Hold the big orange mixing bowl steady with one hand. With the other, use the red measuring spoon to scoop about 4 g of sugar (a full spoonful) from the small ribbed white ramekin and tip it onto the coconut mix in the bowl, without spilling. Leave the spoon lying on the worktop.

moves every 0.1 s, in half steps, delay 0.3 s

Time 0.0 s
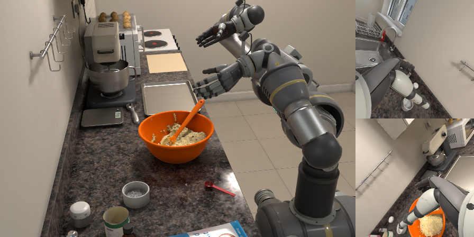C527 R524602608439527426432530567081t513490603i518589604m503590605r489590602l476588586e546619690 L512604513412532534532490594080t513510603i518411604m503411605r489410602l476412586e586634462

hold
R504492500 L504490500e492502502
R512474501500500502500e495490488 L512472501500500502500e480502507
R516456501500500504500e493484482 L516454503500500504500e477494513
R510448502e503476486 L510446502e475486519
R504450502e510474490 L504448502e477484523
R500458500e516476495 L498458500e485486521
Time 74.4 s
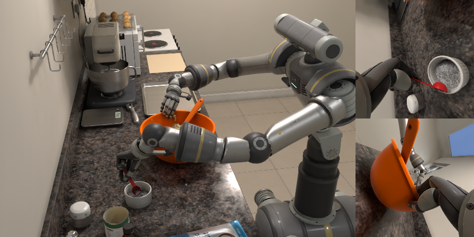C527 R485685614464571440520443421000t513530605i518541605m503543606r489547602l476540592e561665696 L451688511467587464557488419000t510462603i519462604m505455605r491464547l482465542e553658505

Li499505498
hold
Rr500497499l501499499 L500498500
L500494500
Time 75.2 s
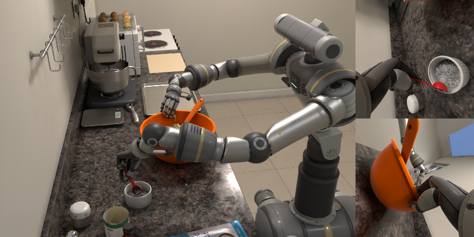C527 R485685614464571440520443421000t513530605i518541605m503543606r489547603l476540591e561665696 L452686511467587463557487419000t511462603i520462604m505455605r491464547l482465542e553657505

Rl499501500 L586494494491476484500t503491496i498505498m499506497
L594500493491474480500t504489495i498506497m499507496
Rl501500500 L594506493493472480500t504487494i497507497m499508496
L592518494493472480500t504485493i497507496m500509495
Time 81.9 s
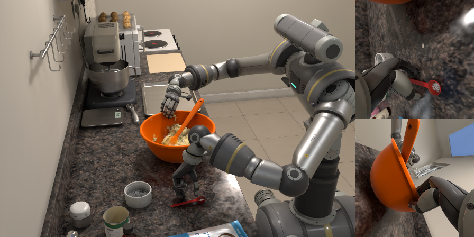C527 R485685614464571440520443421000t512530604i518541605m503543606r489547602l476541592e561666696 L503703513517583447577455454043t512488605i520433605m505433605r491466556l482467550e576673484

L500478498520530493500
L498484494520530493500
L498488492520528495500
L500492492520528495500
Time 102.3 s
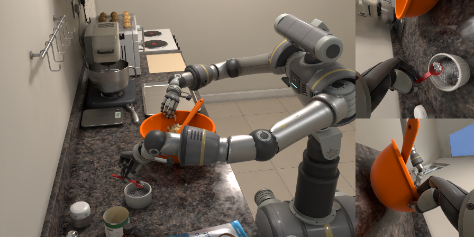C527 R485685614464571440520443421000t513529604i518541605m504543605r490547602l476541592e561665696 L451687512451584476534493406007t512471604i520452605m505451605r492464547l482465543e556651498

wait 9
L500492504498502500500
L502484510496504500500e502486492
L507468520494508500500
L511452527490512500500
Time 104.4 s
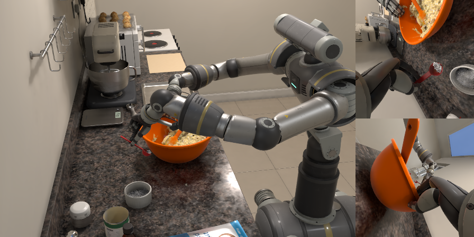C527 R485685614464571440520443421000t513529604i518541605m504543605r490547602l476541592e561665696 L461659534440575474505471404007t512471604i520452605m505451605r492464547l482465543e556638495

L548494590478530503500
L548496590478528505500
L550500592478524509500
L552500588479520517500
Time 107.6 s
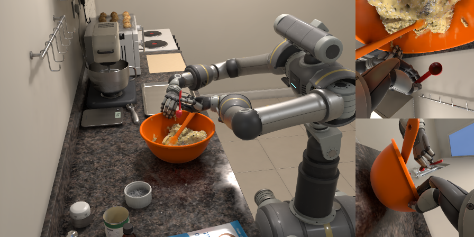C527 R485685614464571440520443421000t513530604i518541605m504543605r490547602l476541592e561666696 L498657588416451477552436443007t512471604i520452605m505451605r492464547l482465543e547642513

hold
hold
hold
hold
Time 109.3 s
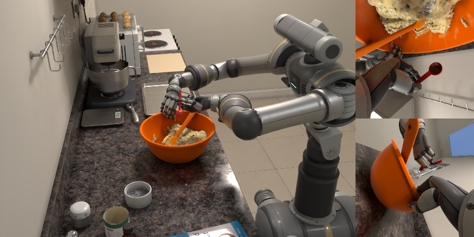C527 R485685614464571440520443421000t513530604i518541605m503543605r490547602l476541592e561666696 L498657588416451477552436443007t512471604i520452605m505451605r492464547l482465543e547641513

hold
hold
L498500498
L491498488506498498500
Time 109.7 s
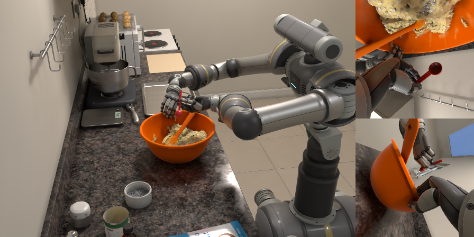C527 R485685614464571440520443421000t513530604i518541605m503543605r490547602l476541592e561666696 L498657588416451477552436443007t512471604i520451605m505451604r492464547l482465543e547641513

L483494477512498495500
L470490457520498491500
L457486440527498489500
L451484430531496486500
L448484426533496484500e533488442
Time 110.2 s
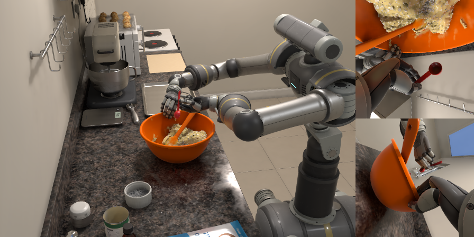C527 R485685614464571440520443421000t513530604i518541605m503543605r490547602l476541592e561666696 L495656584415455473551439440007t512471604i520451605m505451604r492464547l482465543e549642507

L446484425533498484500e535488444
L446486421533498486500e536492448
L446496415531496486500
L450500412529496487500
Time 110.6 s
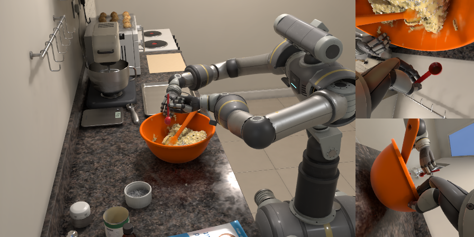C527 R485685614463571440520443421000t513529604i518541605m503543605r490547602l476541592e561665696 L483653567411475461546451426007t512471604i520451605m505451604r492464547l482465543e556640495

L456506410527498489500
L457510408526498491500
L459516406523498489500
L461518408521498489500e531496470
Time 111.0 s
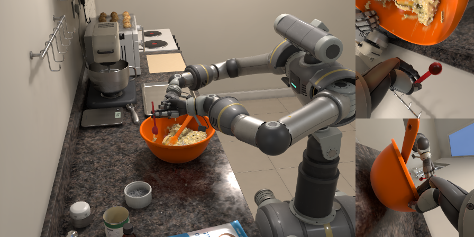C527 R485685614464571440520443421000t513530604i518541605m503543605r490547602l476541592e561665696 L472653547411494455544465418007t512471604i520451605m505451604r492464547l482465543e564640484

L463522408522498491500e527496477
L464528410522498491500
L466544420520498491500
L471562431518498493500
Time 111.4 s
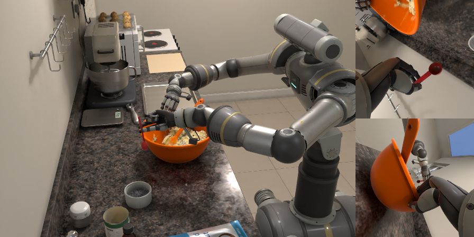C527 R485685614463571440520443421000t513530604i518541605m503543605r490547602l476541592e561665696 L463658527412508453544476413007t512471604i520451605m505451604r492464547l482465543e571641478

L480582453516498495500
L489590471510498498500
L495582486504500500500
L498566494500500504500
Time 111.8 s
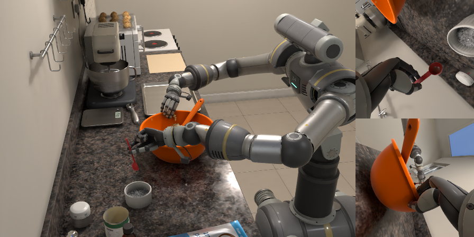C527 R485685614464571440520443421000t513529604i518541605m503543605r490547602l476541592e561665696 L457671512413520454544486411007t512471604i520451605m505451604r492464547l482465543e573647477

L500550498498500506500
L502540502496500506500
L502528502
L502522502500498502500
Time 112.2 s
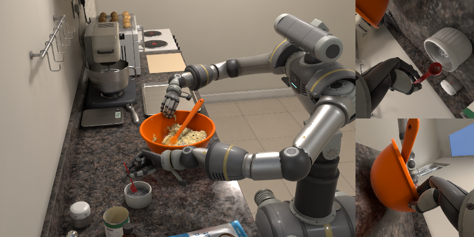C527 R485685614464571440520443421000t513530604i518541605m503543605r490547602l476541592e561665696 L456685510413520454544488411007t512471604i520451605m505451604r492464547l482465543e574659479

L504514500502490496500
L508510500506482492500
L508502502508476490500t501487496m500505498
L508502502507470488500
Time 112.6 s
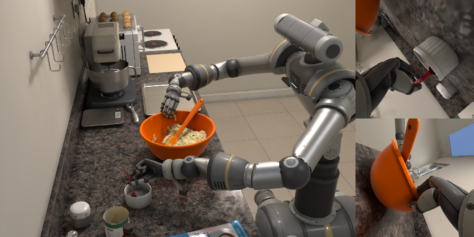C527 R485685614463571440520443421000t513530604i518541605m503543605r490547602l476541592e561665696 L456691510414518453546488412007t512471604i520451605m505451604r492464547l482465543e575664481

L506500504508466490500e479496515
L504502508506466494500
L503502512504470496500
L503500514506478494500
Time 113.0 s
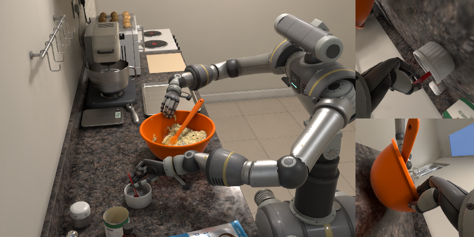C527 R485685614464571440520443421000t513530604i518541605m503543605r490547602l476541592e561665696 L459692509429528436564488424007t512471604i520451605m505451604r492464547l482465543e572664483

L499500514510494492500
L495500512513510487500
L492504504517516483500
L490504500521518479500
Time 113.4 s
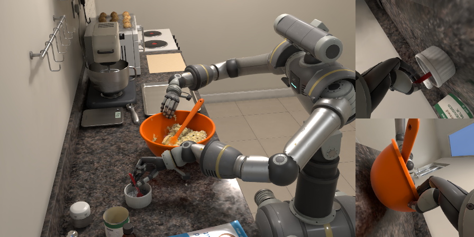C527 R485685614464571440520443421000t513530604i518541605m503543605r490547602l476541592e561665696 L460692512440534427574488434007t511471604i520452605m505450605r492464547l482465543e568665487

L490504496525512477500
L492504492527504475500
L492504492527502473500
L490502492527502473500
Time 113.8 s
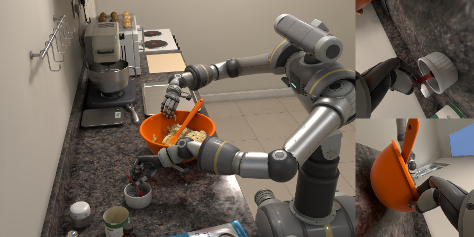C527 R485685614463571440520443421000t513530604i518541605m503543605r490547602l476541592e561665696 L458693513439551439565488425007t511471604i520452605m505450605r492464547l482465543e567659485

L490500490527500473500
L490500490527500473500
L490494490525500475500
L490488490521500477500
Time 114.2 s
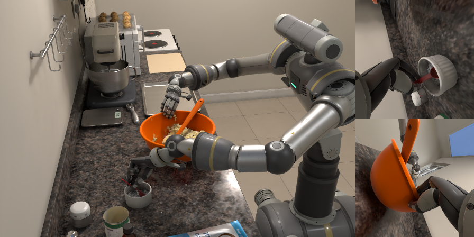C527 R485685614463571440520443421000t513530604i518541605m503543605r490547602l476541592e561666696 L456695511453575454562491422007t511471604i520452605m505450605r492464547l482465543e563653488

L490478492513500485500t503487496
L488468495
L490470494498500502500
L494478496496500504500
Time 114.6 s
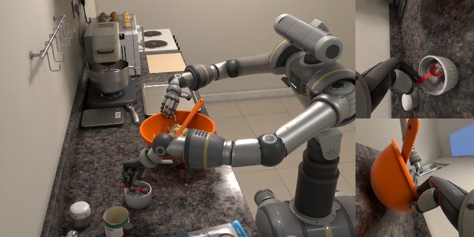C527 R485685614464571440520443421000t513530604i518541605m503543605r490547602l476541592e561665696 L454693510466588466560493421007t511471604i520452605m505450605r492464547l482465543e558650494

L498488498496500504500
hold
hold
hold
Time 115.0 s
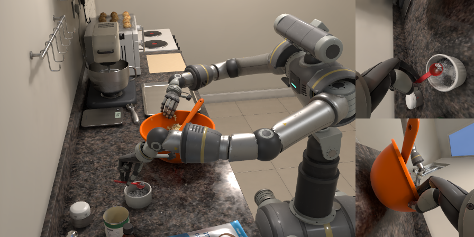C527 R485685614464571440520443421000t513529604i518541605m503543605r490547602l476541592e561665696 L452687509464586465560493421007t512471604i520451605m505450605r492464547l482465543e557648494

hold
hold
hold
hold
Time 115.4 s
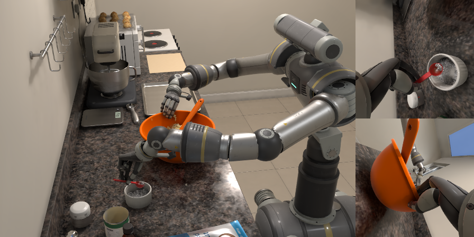C527 R485685614464571440520443421000t513530604i518541605m503543605r490547602l476541592e561665696 L453688509464586465560493421007t512471604i520451605m505450605r492464547l482465543e557648494

hold
L498500500
hold
hold
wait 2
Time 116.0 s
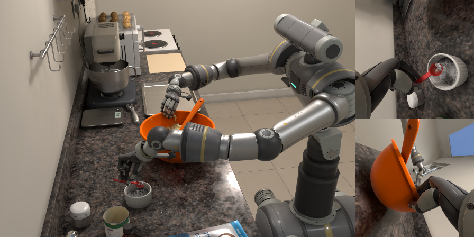C527 R485685614464571440520443421000t513530604i518541605m503543605r490547602l476541592e561665696 L452688509464586465560493421007t512471604i520451605m505450605r492464547l482465543e557648494

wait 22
L502492504498502500500
L504484510496506500500
L507468520494512500500
Rt501510497 L510454532490518500500e500472496
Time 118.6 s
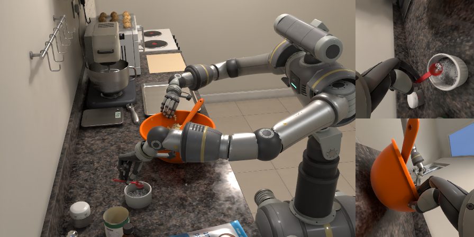C527 R485685614464571440520443421000t513530604i518541605m503543605r490547602l476541592e561666696 L452687509464586465560493421007t512471604i520451605m505450605r492464547l482465543e557648494

L512436541486522503500e500462496
L516424551484528503500
L521424557482530501500
L523430561482532501500
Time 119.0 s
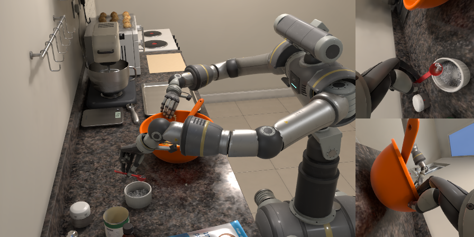C527 R485685614464571440520443421000t512530604i518541605m503543605r490547602l476541592e561665696 L454677516458583463550487414007t512471604i520451605m505450605r492464547l482465543e558642493

L527442563482532503500
L529456567482532503500
L531470571480532501500
L534478574480532501500e492478510
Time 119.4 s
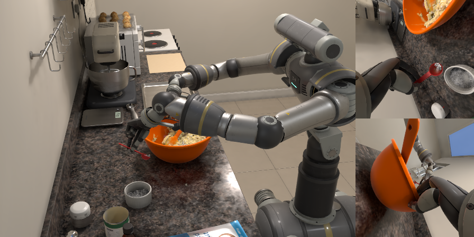C527 R485685614464571440520443421000t512530604i518541605m503543605r490547602l476541592e561665696 L459661529447577463528475407007t512471604i520451605m505450605r492464547l482465543e557636494

L536488576482532503500e494482510
L538494576482532503500
L540496576482532503500
L542500578480530503500
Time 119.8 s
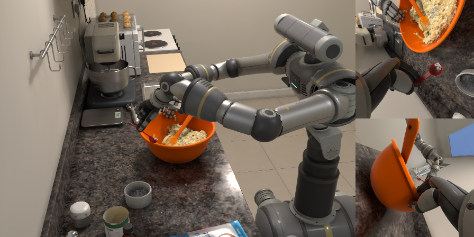C527 R485685614464571440520443421000t512530604i518541605m503543605r490547602l476541592e561665696 L467656545437570467506462408007t512471604i520451605m505450605r492464547l482465543e556631496

Rt503510497m500497499 L544500578480528509500
L546500578481526515500
L547500570481520521500
L543502564481514527500e494486510
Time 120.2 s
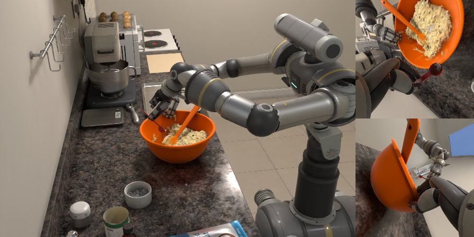C527 R485685614464571440520443421000t512530604i518541605m503543605r490547602l476541592e561665696 L474656560429564472489450414007t512471604i520451605m505450605r492464547l482465543e553630500

L539504554485508531500e494488510
L534502544490504535500
L530504537490502537500
L526504533490500535500
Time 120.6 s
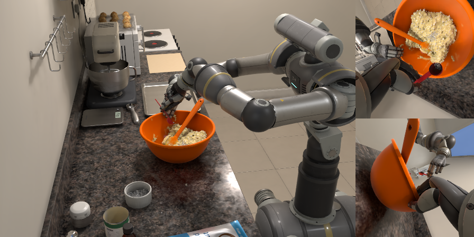C527 R485685614464571440520443421000t513530604i518541605m503544606r490547602l476541592e561666696 L485655576414543474490435425007t512471604i520451605m505450605r492464547l482465543e552627502

L523506527490498535500
L521506521490500537500
L519506517490500537500
L517506515490500537500
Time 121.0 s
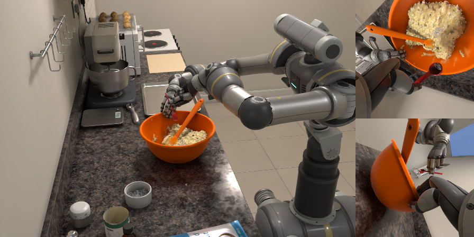C527 R485685614464571440520443421000t513530604i518541605m503544606r490547602l476541592e561665696 L490655583406520472506429429007t512471604i520451605m505450605r492464547l482465543e550629506

L515508511490500537500
L512508507490500537500
L510508504492500536500
L508508504492500534500e495514516
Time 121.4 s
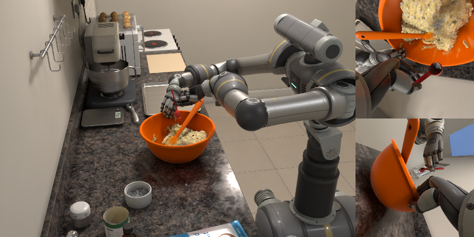C527 R485685614464571440520443421000t513530604i518541605m503544606r490547602l476541592e561665696 L494655587404491472526429435007t512471604i520451605m505450605r492464547l482465543e548633509

L508508502490500535500
L506508502490500533500
Rt502510497m501496498r500498499 L504508502493500524500
L504504502497500516500
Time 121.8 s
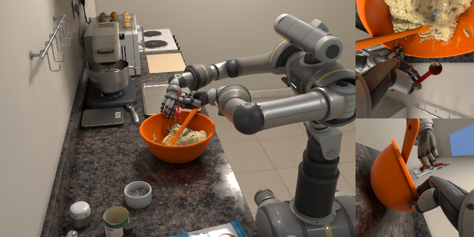C527 R485685614463571440520443421000t513530604i518541605m503544606r490547602l476541592e561665696 L497656588412460474547435440007t512471604i520451605m505450605r492464547l482465543e547636512

hold
L500502500498498502500
hold
L500500500500500500500
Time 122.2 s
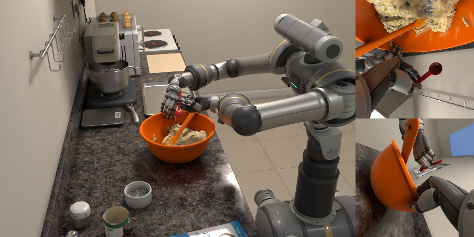C527 R485685614464571440520443421000t513530604i518541605m504543606r489547602l476541592e561665696 L498657588418449475555440442007t512471604i520451605m505450605r492464547l482465543e547639514

hold
hold
hold
hold
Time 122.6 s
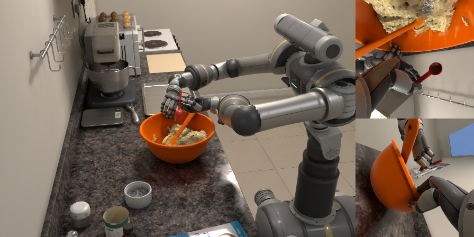C527 R485685614463571440520443421000t513530604i518541605m504543606r489547602l476541592e561665696 L498657588418448475556440443007t512471604i520451605m505450605r492464547l482465543e546639514

hold
hold
hold
hold
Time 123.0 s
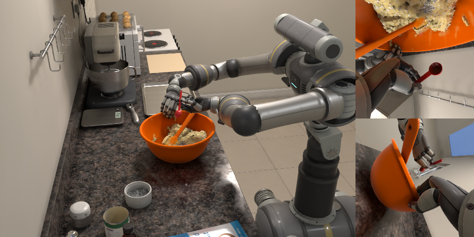C527 R485685614463571440520443421000t513530604i518541605m504543606r489547602l476541592e561665696 L498657588418448475556440443007t512471604i520451605m505450605r492464547l482465543e546639514

hold
hold
hold
hold
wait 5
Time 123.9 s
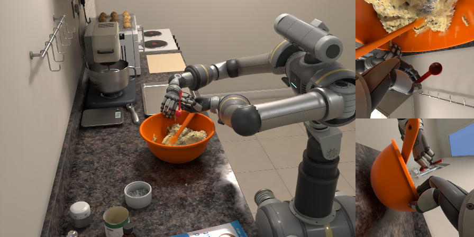C527 R485685614463571440520443421000t512530604i518541605m504543606r489547602l476541592e561665696 L498657588418448475556440443007t512471604i520451605m505450605r492464547l482465543e546639514

hold
Lt501488496i499508498m500507497
hold
hold
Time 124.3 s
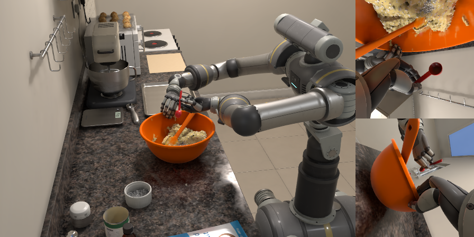C527 R485685614463571440520443421000t512530604i518541605m504543606r489547602l476541592e561665696 L498657588418448475556440443007t512471604i520451605m505450605r492464547l482465543e546639514

hold
hold
hold
hold
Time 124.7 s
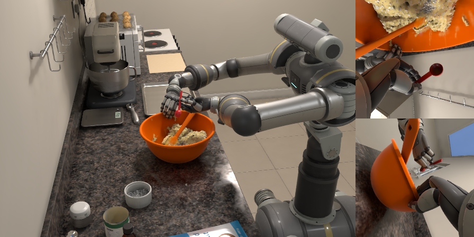C527 R485685614463571440520443421000t513530604i518541605m504543606r489547602l476541592e561665696 L498657588418448475556440443007t512471605i520452606m505451605r492464547l482465543e546639514

Le502514496
Rt503510497m500495497l501499500 Le507548486
Le515576481
Le519584485
Le522582491
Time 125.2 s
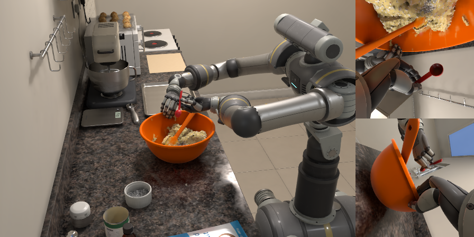C527 R485685614464571440520443421000t513530604i518541605m504543606r489547602l476541592e561665696 L498657588418448475556440443007t512471605i520452606m505451605r492464547l482465543e547644513

Le526582495
Le528580501
Le530580507
Le535578512
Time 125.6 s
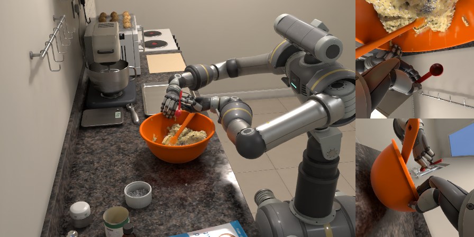C527 R485685614463571440520443421000t513530604i518541605m504543605r489547602l477540592e561665696 L498657588418448475555439443007t512471605i520452606m505451605r492464547l482465543e552662510

Le537576518
Le539574522
Le541572528
Le542568532
